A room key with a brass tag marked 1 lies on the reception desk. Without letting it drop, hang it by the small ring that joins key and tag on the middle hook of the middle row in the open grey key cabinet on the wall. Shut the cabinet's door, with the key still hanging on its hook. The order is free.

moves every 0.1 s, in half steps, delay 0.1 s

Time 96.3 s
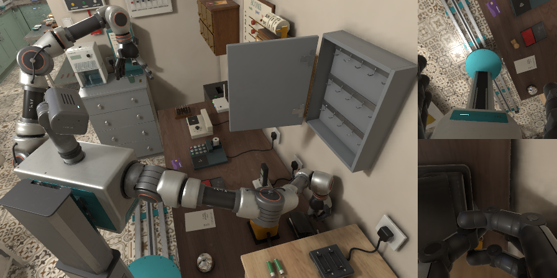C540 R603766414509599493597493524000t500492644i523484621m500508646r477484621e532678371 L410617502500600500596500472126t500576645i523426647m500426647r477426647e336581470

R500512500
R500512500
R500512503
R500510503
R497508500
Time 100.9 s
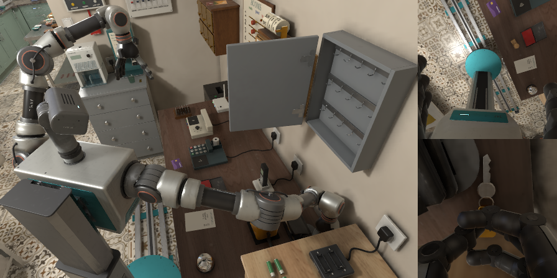C540 R604774390502599488600498505012t500482645i523484621m500512646r477484621e532676367 L410617502500600500596500472126t500576645i523426647m500426647r477426647e336581470

Rt500492500m500511500
Rm500512501
Rm500512501
Rm500509500
Rm500505500
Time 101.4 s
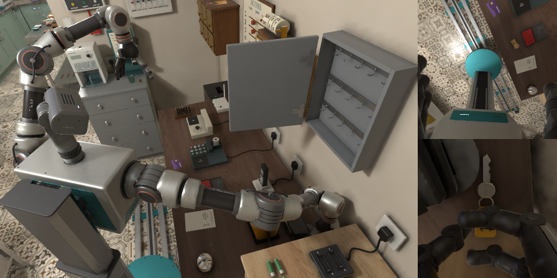C540 R604774390502599488600498505035t500474645i523484621m500527646r477484621e532676367 L410617502500600500596500472126t500576645i523426647m500426647r477426647e336581470

hold
hold
R501506498500502500500
R501510496
R501514496500504500500
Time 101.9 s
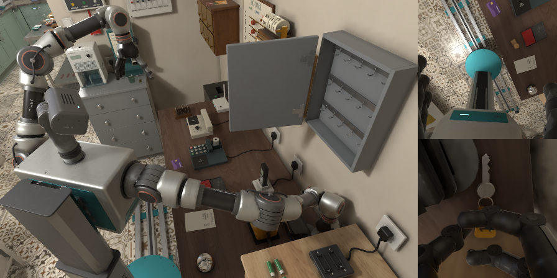C540 R604774389502599488600498504037t500474645i523484621m500529646r477484621e532677367 L410617502500600500596500472126t500576645i523426647m500426647r477426647e336581470

R500516497501504498500
R500514497
R501508496500502500500
R501504498
hold
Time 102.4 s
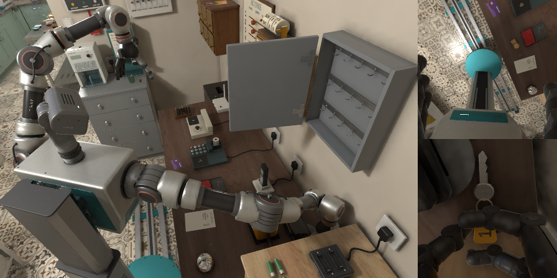C540 R604777389502599488600498501037t500474645i523484621m500529646r477484621e531680368 L410617502500600500596500472126t500576645i523426647m500426647r477426647e336581470

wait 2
Rt500514500m500491501
hold
Rt500513500m500491501
Rt500508500m500489500
Rt500504500m500490499
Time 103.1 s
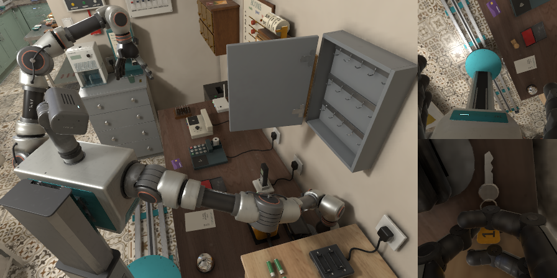C540 R604777389502599488600498501017t500486645i523484621m500521647r477484621e531680368 L410617502500600500596500472126t500576645i523426647m500426647r477426647e336581470

Rt500504499m500488498
Rt500505499m500487497
Rm500487496
Rt500504499m500486496
Rm500485495
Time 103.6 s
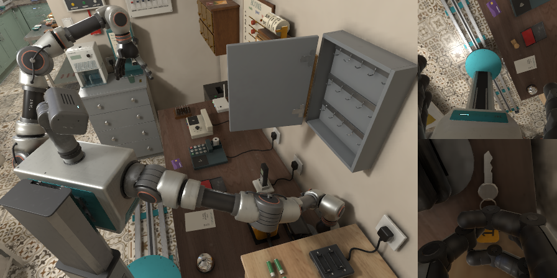C540 R604777389502599488600498501006t500489645i523484621m500512648r477484621e531680368 L410617502500600500596500472126t500576645i523426647m500426647r477426647e336581470

Rt500503499m500485494
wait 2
R499504502
R497504503
R498502509
R498500514502498501500
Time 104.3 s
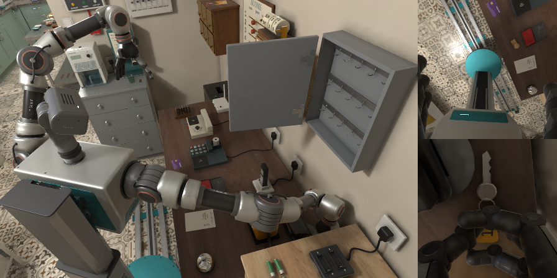C540 R604777389502599488600498501006t500488646i523484621m500511647r477484621e531680368 L410617502500600500596500472126t500576645i523426647m500426647r477426647e336581470

R499500520503496500500
R500500521503494500500
R501500524503492500500
R501502524504492498500
R499502523504492498500
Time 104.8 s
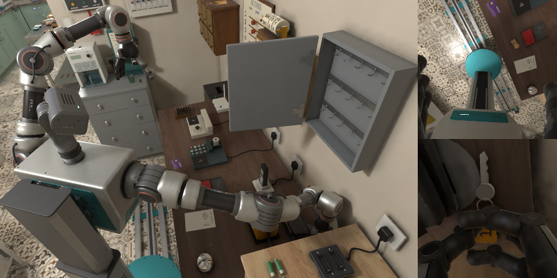C540 R604777395503600491600498507006t500487646i523484621m500510647r477484621e531681369 L410617502500600500596500472126t500576645i523426647m500426647r477426647e336581470

R499502523503494500500
R502502520503494500500
R501502514
hold
hold
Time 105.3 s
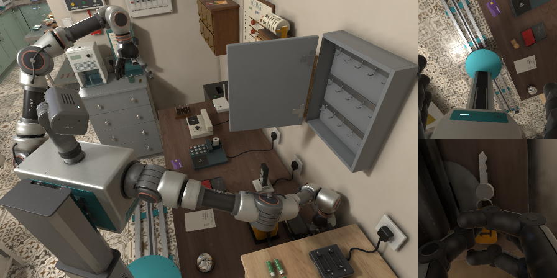C540 R604777399504600493599497511006t500487646i523484621m500510647r477484621e531682370 L410617502500600500596500472126t500576645i523426647m500426647r477426647e336581470

R500502500
hold
R500502503
R501502508501496498500
R501502517501492498500
R504502527501490498500
R503502537504490498500
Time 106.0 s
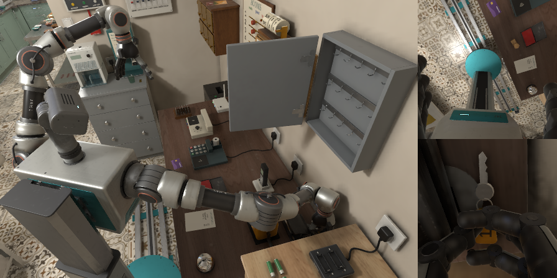C540 R604776402504600494599497515006t500487646i523484621m500510647r477484621e531683371 L410617502500600500596500472126t500576645i523426647m500426647r477426647e336581470

R498502543504492498500
R494502547
R490502552500498500500
R489502556
R489502556
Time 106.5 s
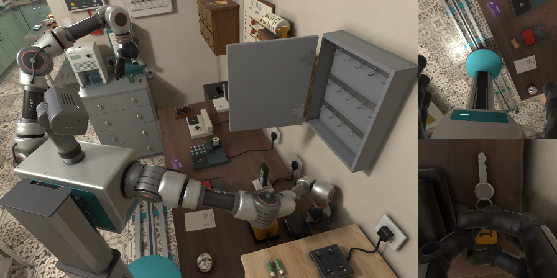C540 R602776414505600496598496520006t500487646i523484621m500510647r477484621e530688377 L410617502500600500596500472126t500576645i523426647m500426647r477426647e336581470

R487502555
R487502555
R487502555
R486502554
R484502550
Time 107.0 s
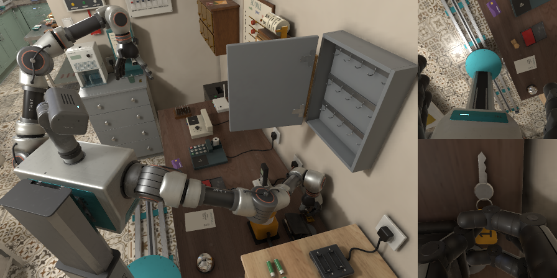C540 R598776430505600496598496520006t500487646i523484621m500510647r477484621e529692385 L410617502500600500596500472126t500576645i523426647m500426647r477426647e336581470

R478502542500504500500
R469502534500506500500
R464502527499506502500
R464502524500508503500e502494491
R472502521
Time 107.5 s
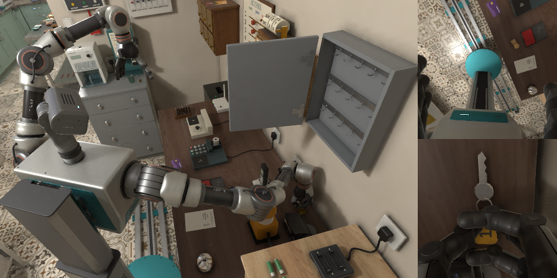C540 R591776439504600495599496516006t500487646i523484621m500510647r477484621e529693385 L410617502500600500596500472126t500576645i523426647m500426647r477426647e336581470

R480502514500504500500
R489502507
hold
hold
Rt500489500m500510500
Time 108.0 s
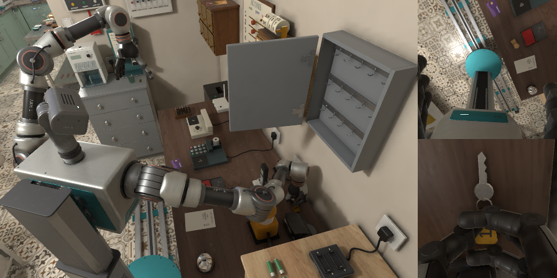C540 R587776442504600495599497513006t500487646i523484621m500510647r477484621e529693385 L410617502500600500596500472126t500576645i523426647m500426647r477426647e336581470

Rt500486498m500508498
R500502500t500488497
Rt500486498m500510500
Rt500496500m500507501
Rt500501501
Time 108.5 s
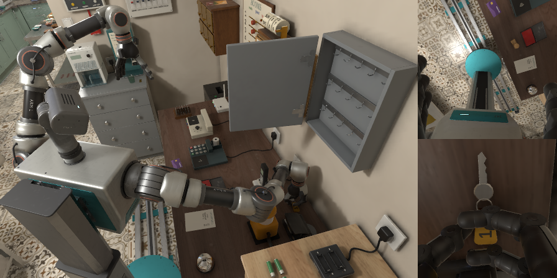C540 R587777442504600495599497513031t500472644i523484621m500521646r477484621e529693385 L410617502500600500596500472126t500576645i523426647m500426647r477426647e336581470

Rt500505501
hold
hold
hold
hold
R500486500
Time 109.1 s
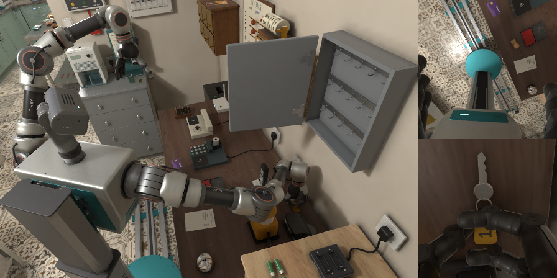C540 R587777442504600495599497513028t500477645i523484621m500523646r477484621e529693385 L410617502500600500596500472126t500576645i523426647m500426647r477426647e336581470

R500470500
R498454499502498501500
R495444496500496503500
R489438491500490503500
R482438487505482504500
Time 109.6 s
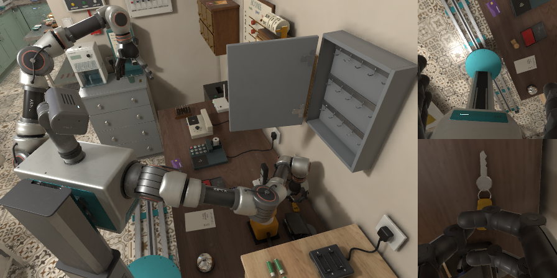C540 R587768441504600495599497515028t500477645i523484621m500523646r477484621e531687381 L410617502500600500596500472126t500576645i523426647m500426647r477426647e336581470

R477440481506474505500
R474446478505470507500
R479458482503474505500
R485470487502482504500
R492484494502490504500
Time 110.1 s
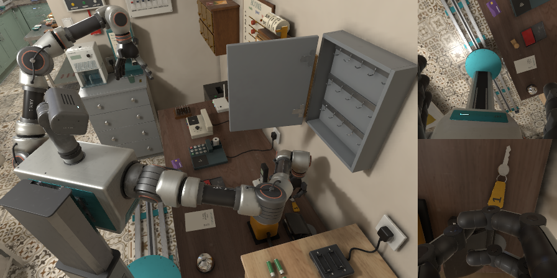C540 R580752437501600500593499538028t500477645i523484621m500523646r477484621e533668369 L410617502500600500596500472126t500576645i523426647m500426647r477426647e336581470

R497496497
hold
hold
Ri500501501r500500501
Rt500493503i500511512m500507503r500511512
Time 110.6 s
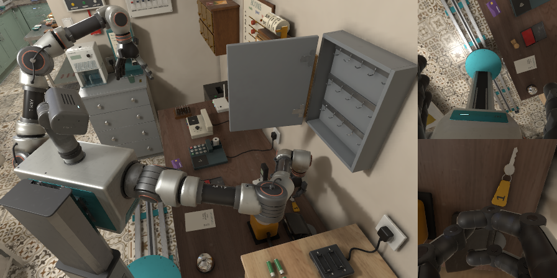C540 R580751436499600500592501540028t500477645i523484621m500523646r477484621e533667368 L410617502500600500596500472126t500576645i523426647m500426647r477426647e336581470

Rt500476506i500550530m500524505r500550530
Rt500462504i500593521m500540503r500593521
Rt500457499i500598502m500543498r500598502
Rt500467495i500576482m500531495r500576482
Rt500478495
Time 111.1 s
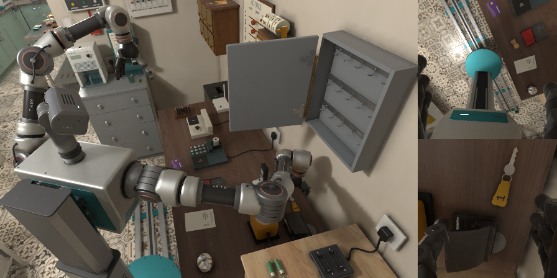C540 R580751436499600500592501540106t500440650i523575646m500564650r477575646e533667368 L410617502500600500596500472126t500576645i523426647m500426647r477426647e336581470

Rt500488496i500518487m500506498r500517488
Rr500507494
Rt500500499m500498500
R502500501500492500500t500507499m500491500r500502498
R502500501500480500500t500511500m500488500
